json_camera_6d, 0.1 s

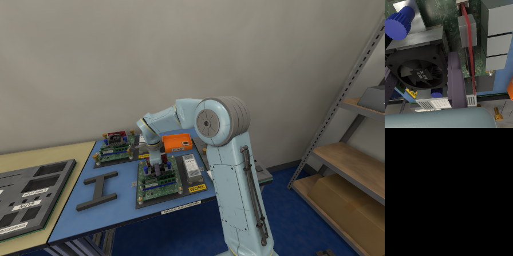R -163 154 642, 0 85 53, -28 -51 82, 64. Camera 527, 0 -85 -53
{"arm": {"position": [-0.163, 0.154, 0.642], "rotation": [-0.961, 0.148, -0.233, -0.276, -0.508, 0.816], "gripper": 0.064}}

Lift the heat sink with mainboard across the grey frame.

{"arm": {"position": [-0.163, 0.154, 0.642], "rotation": [-0.961, 0.148, -0.233, -0.276, -0.507, 0.816], "gripper": 0.024}}
